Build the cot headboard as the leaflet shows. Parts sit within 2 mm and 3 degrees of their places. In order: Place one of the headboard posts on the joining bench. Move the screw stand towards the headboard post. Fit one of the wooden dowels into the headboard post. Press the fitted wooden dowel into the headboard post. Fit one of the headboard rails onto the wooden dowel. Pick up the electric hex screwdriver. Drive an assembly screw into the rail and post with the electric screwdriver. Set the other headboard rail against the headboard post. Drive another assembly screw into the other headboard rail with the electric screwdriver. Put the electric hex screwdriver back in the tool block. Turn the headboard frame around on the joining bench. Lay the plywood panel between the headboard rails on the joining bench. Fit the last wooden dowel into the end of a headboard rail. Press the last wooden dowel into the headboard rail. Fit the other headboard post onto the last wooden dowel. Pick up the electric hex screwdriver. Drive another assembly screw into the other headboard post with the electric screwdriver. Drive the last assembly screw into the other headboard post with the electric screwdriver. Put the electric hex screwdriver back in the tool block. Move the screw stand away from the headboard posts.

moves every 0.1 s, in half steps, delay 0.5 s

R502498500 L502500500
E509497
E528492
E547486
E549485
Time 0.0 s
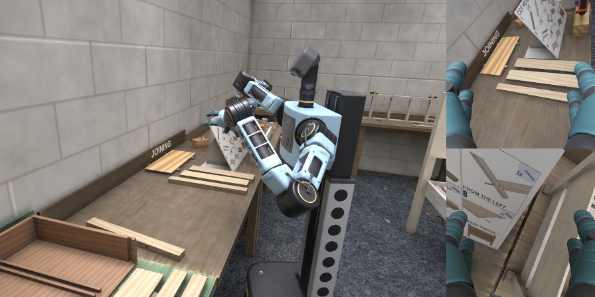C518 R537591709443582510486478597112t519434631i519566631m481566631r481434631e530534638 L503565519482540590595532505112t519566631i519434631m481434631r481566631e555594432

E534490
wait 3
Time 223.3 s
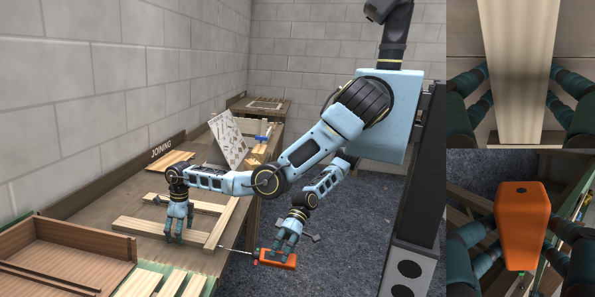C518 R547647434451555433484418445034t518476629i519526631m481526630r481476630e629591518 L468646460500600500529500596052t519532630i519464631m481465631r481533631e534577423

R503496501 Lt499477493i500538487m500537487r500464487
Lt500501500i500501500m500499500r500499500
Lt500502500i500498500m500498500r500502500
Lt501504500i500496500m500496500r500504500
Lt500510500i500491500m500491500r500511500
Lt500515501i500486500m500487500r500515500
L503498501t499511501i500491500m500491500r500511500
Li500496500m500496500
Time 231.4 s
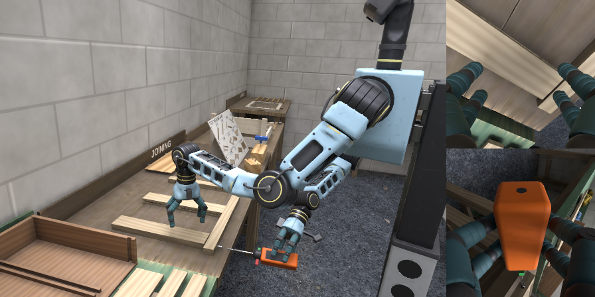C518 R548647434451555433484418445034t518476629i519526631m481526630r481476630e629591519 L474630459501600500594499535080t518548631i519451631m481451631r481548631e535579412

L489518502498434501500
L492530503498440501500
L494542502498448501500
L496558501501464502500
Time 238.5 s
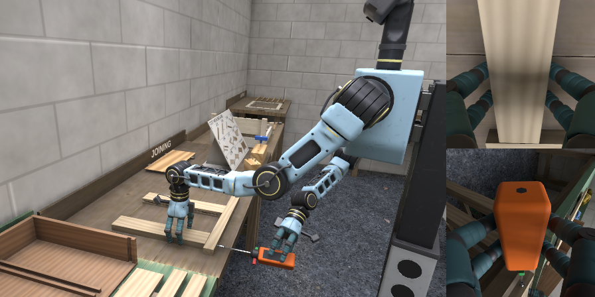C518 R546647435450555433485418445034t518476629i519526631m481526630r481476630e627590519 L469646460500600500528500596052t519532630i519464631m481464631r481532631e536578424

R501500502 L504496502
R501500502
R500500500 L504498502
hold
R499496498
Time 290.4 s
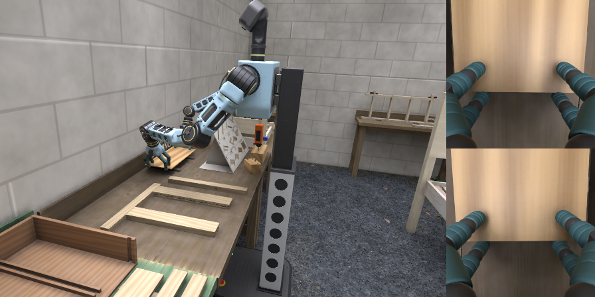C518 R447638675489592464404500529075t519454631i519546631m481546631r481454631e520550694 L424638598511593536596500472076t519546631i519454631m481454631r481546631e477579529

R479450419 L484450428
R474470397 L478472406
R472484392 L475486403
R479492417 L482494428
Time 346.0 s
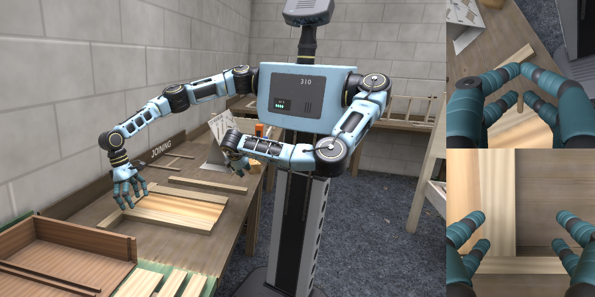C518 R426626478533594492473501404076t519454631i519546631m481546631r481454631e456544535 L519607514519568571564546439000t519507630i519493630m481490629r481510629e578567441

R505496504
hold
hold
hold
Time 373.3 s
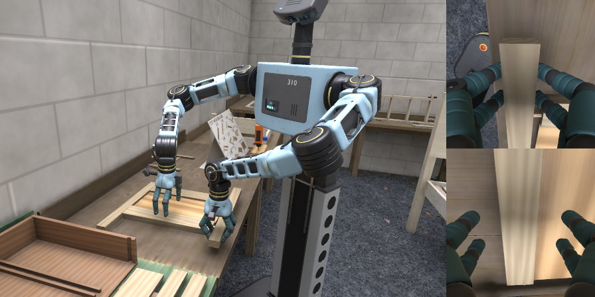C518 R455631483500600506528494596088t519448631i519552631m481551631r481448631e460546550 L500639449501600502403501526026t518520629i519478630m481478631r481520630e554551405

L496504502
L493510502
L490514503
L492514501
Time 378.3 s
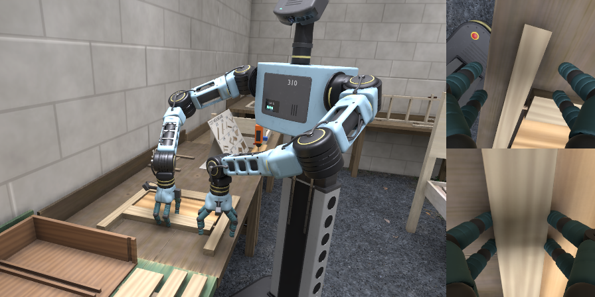C518 R455644483502600508528492596053t518466630i519535631m481535631r481466631e461551546 L500634453497600503400497498081t519548631i519451631m481451631r481548631e554551404

L539508528505422504500
L543518536506422502500
L547526547506422499500
L553540563506426492500
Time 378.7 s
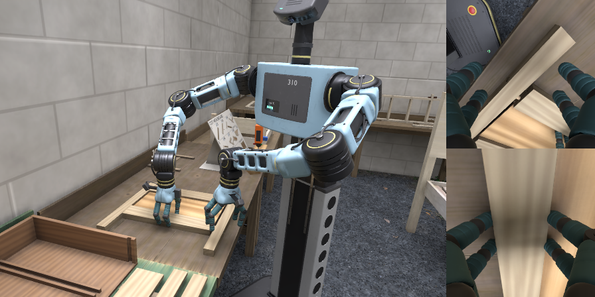C518 R455644483502600508528492596053t518466630i519535631m481535631r481466631e461551545 L506630456492600502411494455081t519548631i519451631m481451631r481548631e559552401

L553554576505436486500
L530564566504456488500
L505566546502474491500
L492548524
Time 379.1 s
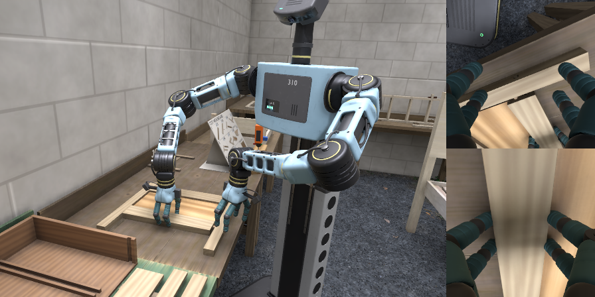C518 R455644483502600508528492596053t518466630i519535631m481535631r481466631e461551545 L512631461490599501439495421081t519548631i519451631m481451631r481548631e563557401

hold
L498510503
L500502503
hold
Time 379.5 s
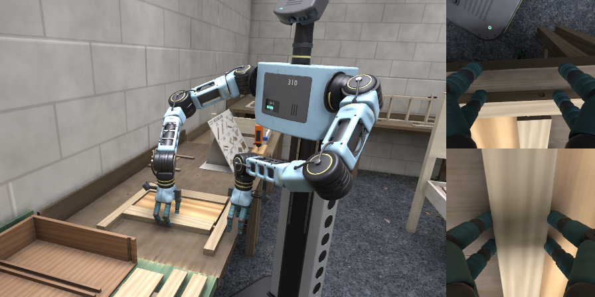C518 R455644483502600508528492596053t518466630i519535631m481535631r481466631e461551545 L519640471495600501468499405081t519548631i519451631m481451631r481548631e563566408

hold
L495502504
L491504505500498500500
L487504507
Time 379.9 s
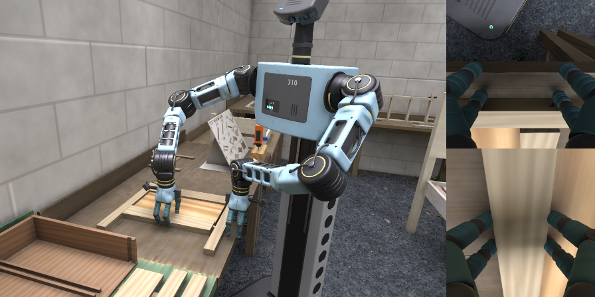C518 R455644483502600508528492596053t518466630i519535631m481535631r481466631e461551545 L517645473497600501471500404081t519548631i519451631m481451631r481548631e562569413

L487502507
R504502501 L488500506
R506502502 L489498504
R507502500 L486498505m500501500
R510502500 L484498505
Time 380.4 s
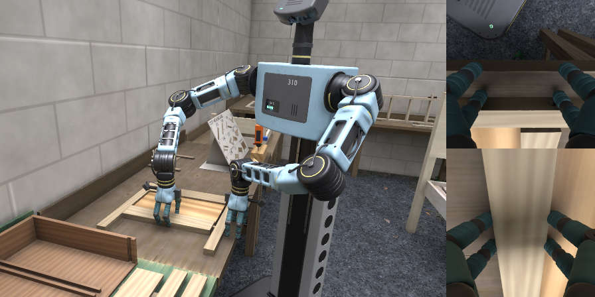C518 R455644483502600508528492596053t518466630i519535631m481535631r481466631e461551545 L516645473497600501471500404081t519548631i519451631m481451631r481548631e562570414

R511502499 L482498507
R514502498 L481498505500500503500
L480498507r500501500
R517502498 L478498506
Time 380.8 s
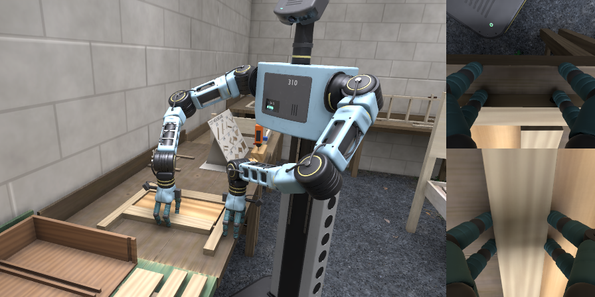C518 R455644483502600508528492596053t518466630i519535631m481535631r481466631e461551545 L515646474497600501472500404081t519548631i519451631m481451631r481548631e560570415

L481498505
hold
hold
hold
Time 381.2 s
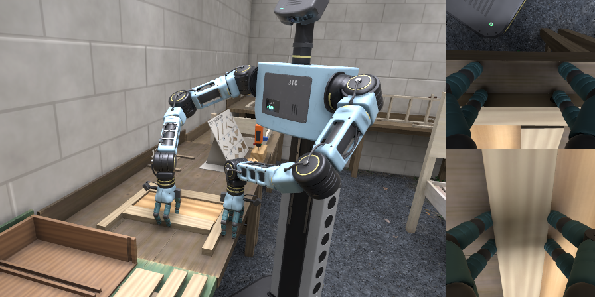C518 R455644483502600508528492596053t518466630i519535631m481535631r481466631e461551545 L513646475497600501472500404081t519548631i519451631m481452631r481548631e559570416

R510502500 L493498502
R503502502 L500498500
R502502501 L506498499
L511498496
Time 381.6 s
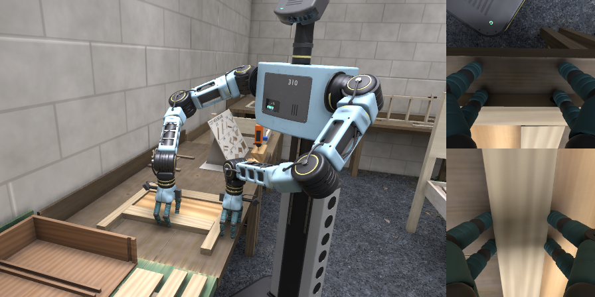C518 R455644483502600508528492596053t518466630i519535631m481535631r481466631e461551546 L512646475497600501472500404081t519548631i519451631m481452631r481548631e559570417

hold
L508498499
hold
Lr500499500
hold
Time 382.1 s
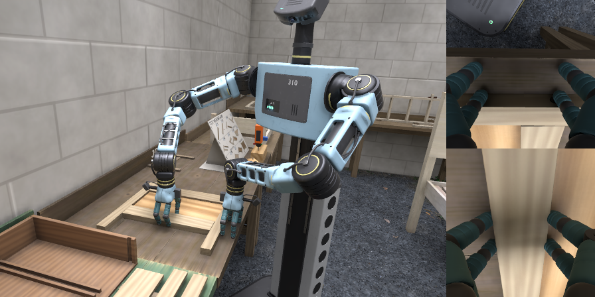C518 R455644483502600508528492596053t518466630i519535631m481535631r481466631e461551546 L513646475496600501472500404081t519548631i519451631m481452631r481548631e559570416

L503500500
hold
hold
L497500500
L493500502
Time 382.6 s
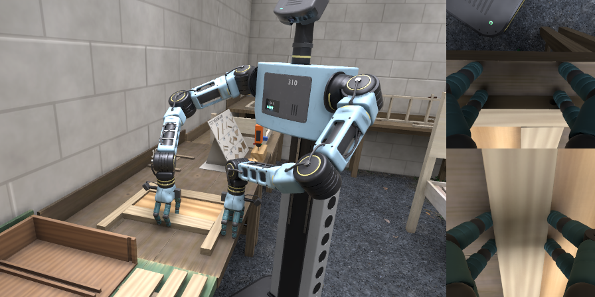C518 R455644483502600508528492596053t518466630i519535631m481535631r481466631e461551546 L514645475496600501472500404081t519548631i519451631m481452631r481548631e560570415

L489500504
R503502502 L489498504
R507502500 L489498504
R511502499 L486498505
R515502497 L484498505
R520502497 L481498505
L481498505
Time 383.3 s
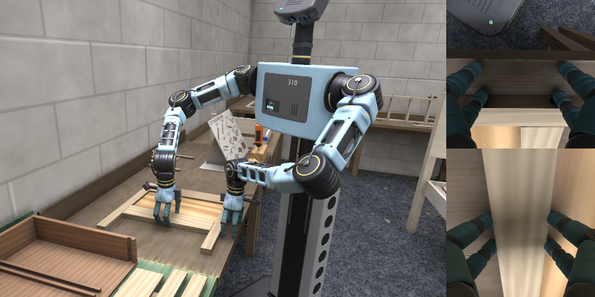C518 R455644483502600508528492596053t518466630i519535631m481535631r481466631e461551546 L513646475497600501472500404081t519548631i519451631m481452631r481548631e559570416

L481498505
hold
hold
R511502499 L492498504r500501500
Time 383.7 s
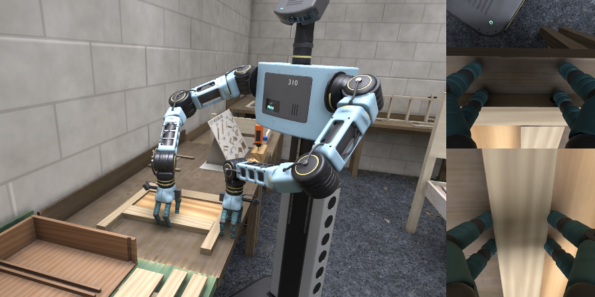C518 R455644483502600508528492596053t518466630i519535631m481535631r481466631e461551546 L512646475497600501472500404081t519548631i519451631m481452631r481548631e559570417

R504502501 L499498502
R502502501 L507498498
L512498497
L512498497
hold
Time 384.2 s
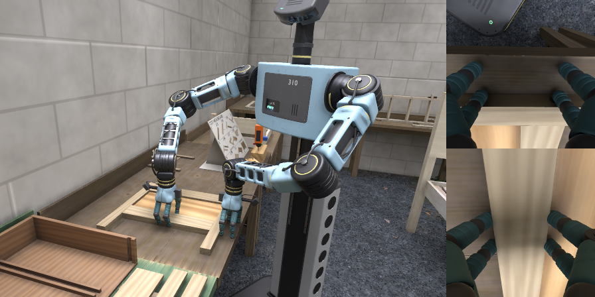C518 R455644483501600508528492596053t518466630i519535631m481535631r481466631e461551546 L512646475497600501472500404081t519548631i519451631m481452631r481548631e558570417

hold
hold
hold
L497500500
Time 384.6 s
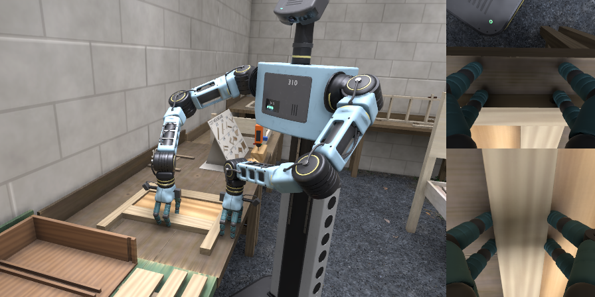C518 R455644483502600507528492596053t518466630i519535631m481535631r481466631e461551546 L512646475496600501472500404081t519548631i519451631m481452631r481548631e559570416

L492500504
L489498504
L488498506
R507502500 L486498505
R514502498 L485498503r500499500
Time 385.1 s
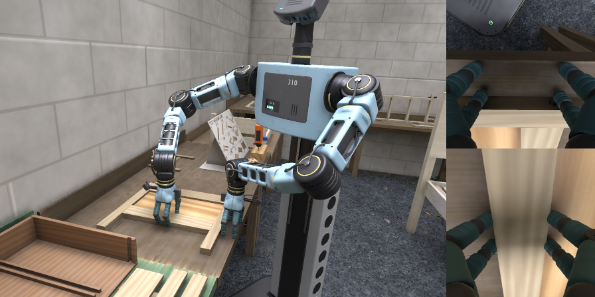C518 R455644483502600508528492596053t518466630i519535631m481535631r481466631e461551546 L513646475496600501472500404081t519548631i519451631m481452631r481548631e560570416

R518502496 L481498505
R521502496 L480498507
R522502494 L480498507
hold
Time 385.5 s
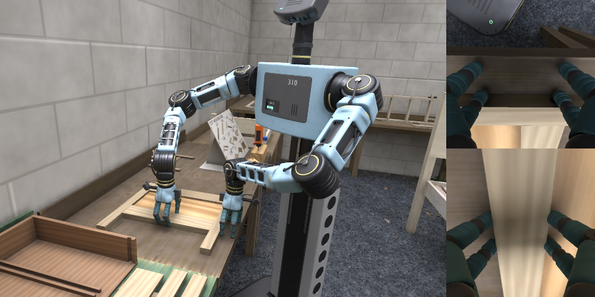C518 R455644483502600508528492596053t518466630i519535631m481535631r481466631e461551546 L512646475497600501472500404081t519548631i519451631m481452631r481549631e559570417

hold
hold
R518502496 L489498504r500499501
R512502497 L497498500
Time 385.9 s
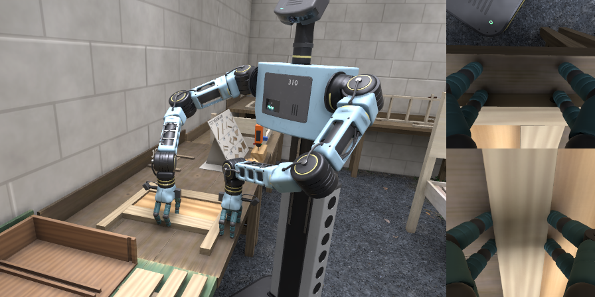C518 R455644483501600508528492596053t518466630i519535631m481535631r481466631e462551546 L512646475498600501472500404081t519548631i519451631m481452631r481548631e558570417

R507502500 L506498499
R504502501 L512498497
R502502501 L512498497
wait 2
Lr500501500
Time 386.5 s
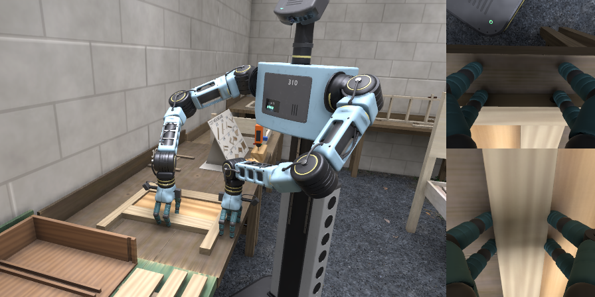C518 R455644483502600508528492596053t518466630i519535631m481535631r481466631e461551546 L512646475497600501472500404081t519548631i519451631m481452631r481548631e559570417

L503500500
hold
Rt500523494i500464489m500464489r500535489
Rt501500500i500499500m500499500r500499500
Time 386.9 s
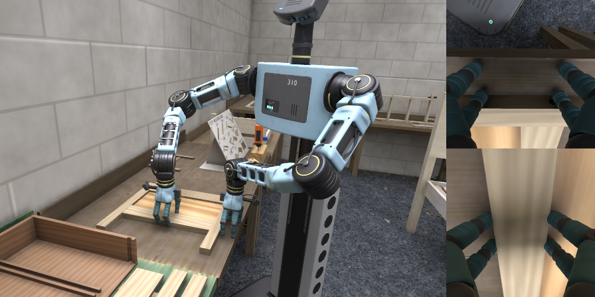C518 R455644483502600507528492596053t518466630i519535631m481535631r481466631e461551546 L513645475496600501472500404081t519548631i519451631m481452631r481547632e560570416

Rt500498500i500502500m500502500r500498500
Rt500496500i500504500m500504500r500496500
Rt500490500i500510500m500510500r500490500
Rt500487501i500513500m500513500r500487500
Rt500491501i500513500m500513500r500491500
Rt500497501i500510500m500510500
Rm500504500
Ri500501500m500498500
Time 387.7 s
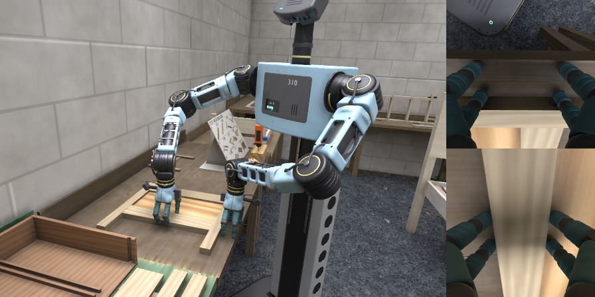C518 R455644483502600507528492596059t518463630i519538631m481538631r481463631e461551546 L513646475496600501472500404081t519548631i519451631m481452631r481548632e560570416

R503486500i500497500
R503462500i500496500m500496500
R503440500i500495500m500497500
R503428500i500497500
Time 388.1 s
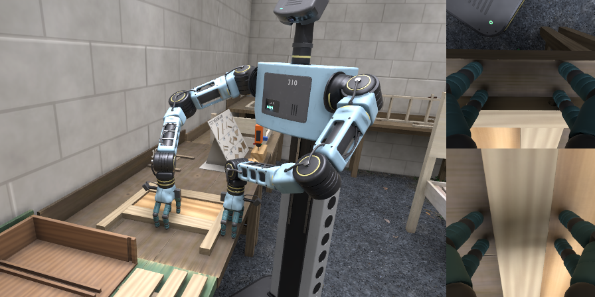C518 R455644483502600507528493596083t518452631i519551631m481551631r481453631e462552546 L513646475496600501472500404081t519548631i519451631m481452631r481548632e560570416

R504438501
R503458500
hold
hold
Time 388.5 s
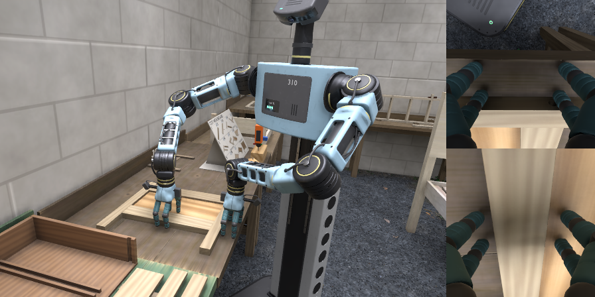C518 R455641483502600507528493596081t518453631i519550631m481549631r481453631e461550548 L513646475496600501472500404081t519548631i519451631m481452631r481548632e560570416

hold
hold
R519488505495486519500t501504500i500495500m500495500r500505500 L508466493e498482483
R535476510489472537500 L509434485
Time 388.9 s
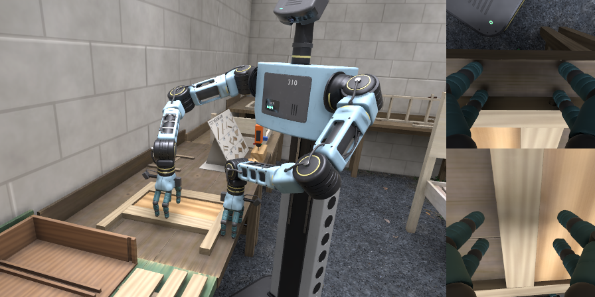C518 R455633484502600507528493596079t518453631i519548631m481548631r481453631e460547550 L513646475496600501472500404081t519548631i519451631m481452631r481548632e560570416

R550466513484462551500t500504500i500495500m500495500 L486420466
R555462514481458554500t500505500i500491500m500491500r500509500 L458422450
R556460513482456557500t500518498i500472496m500472496r500528496 L430430436
R555462514482456557500t500501500i500500501m500500501r500500499 L420438434
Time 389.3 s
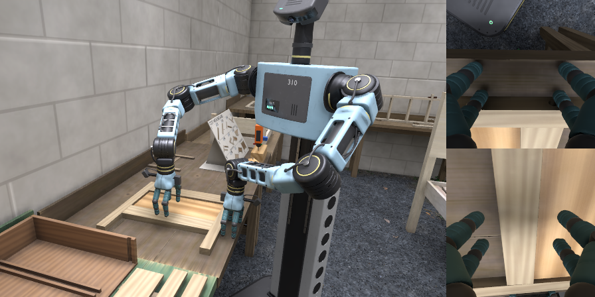C518 R455632483501600507528493596078t518453631i519548631m481547631r481453631e460546550 L513645475496600501472500404081t519548631i519451631m481452631r481548632e560570416

R553462513482456557500t500496500i500506500m500506500r500494500 L439458451
R551462512481460554500m500514501 L467476474
R541472509485472539500
hold
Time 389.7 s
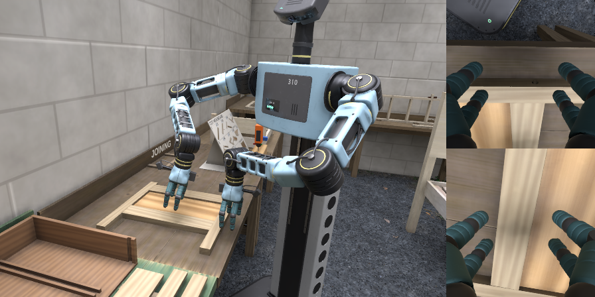C518 R461627486474597496508506600065t519459631i519540631m481540631r481460631e460544556 L510633469496600501472500404081t519548631i519451631m481452631r481548632e559565411

L501498498
R503498500500498503500
hold
hold
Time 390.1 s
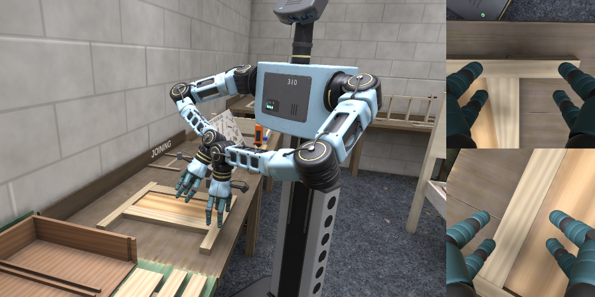C518 R469620487450583478481514597065t519459631i519540631m481540631r481460631e461545560 L500627462497600501472500404081t519548631i519451631m481452631r481548632e557560409

B498500498
B490502490
B479505480
B468507469
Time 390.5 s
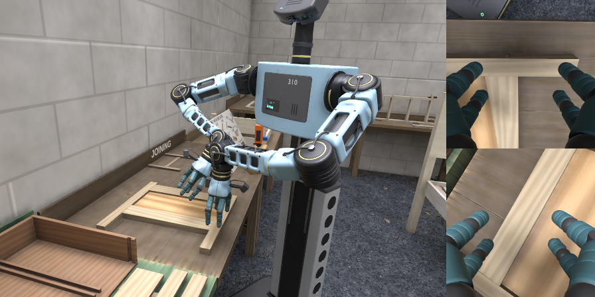C518 R471619487445580473476515596067t519458631i519541631m481542631r481459631e461546560 L500627462496600501472500404081t519548631i519451631m481452631r481548632e556560409

B459509460
B452512452
B445514446
B441515441
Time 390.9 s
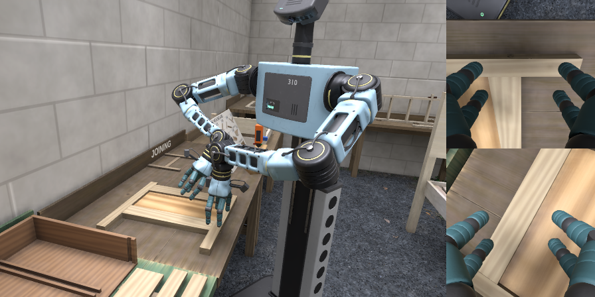C518 R472619490445580475478515596067t519458631i519541631m481542631r481459631e464546563 L501627464497600501470500405081t519548631i519451631m481452631r481548632e557560410

B438516438
B437516437
B438516438
B441515441
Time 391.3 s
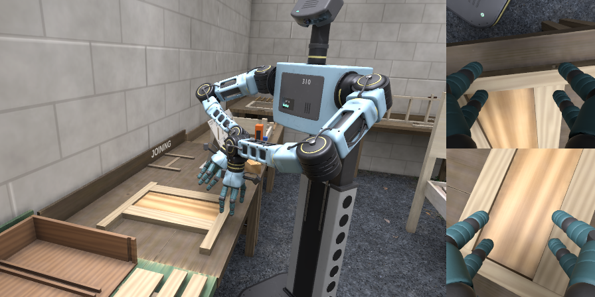C518 R492619515442580483493515599067t519458631i519541631m481542631r481459631e496546588 L517627485497600502456500410081t519548631i519451631m481452631r481548632e563560422

B445513446
B451512452
B459510459
B469507468
